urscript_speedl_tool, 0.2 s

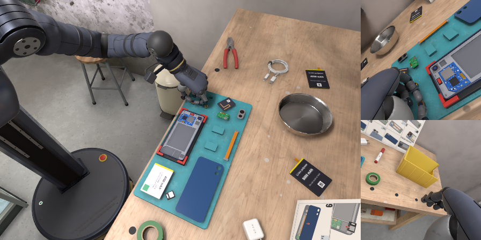R -369 336 111, 0 100 0, 66 0 -75, 96, tips 15 -12 123, 21 106 124, 4 106 125, -13 107 122, -28 104 102. L 9 604 470, 0 100 0, -91 0 42, 1, tips 18 -34 106, 19 -57 108, 7 -43 70, -10 -41 62, -21 -40 56. Base. Camera 616, -5 83 55, 100 6 0

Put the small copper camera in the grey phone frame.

speedl(in_tool([0.000, 0.000, 0.000, 0.00, 0.00, 0.00]), a=5) # right
rq_move(0) # right
set_thumb([0.000, 0.000, 0.000]) # right
set_index([0.000, 0.000, 0.000]) # right
set_middle([0.000, 0.000, 0.000]) # right
set_ring([0.000, 0.000, 0.000]) # right
set_little([0.000, 0.000, 0.000]) # right
speedl(in_tool([0.000, 0.000, 0.000, 0.00, 0.00, 0.00]), a=5) # left
rq_move(255) # left
set_thumb([0.000, 0.000, 0.000]) # left
set_index([0.000, 0.000, 0.000]) # left
set_middle([0.000, 0.000, -0.007]) # left
set_ring([0.004, 0.000, -0.006]) # left
set_little([-0.002, 0.001, -0.008]) # left
set_base([0.000, 0.000, 0.00])
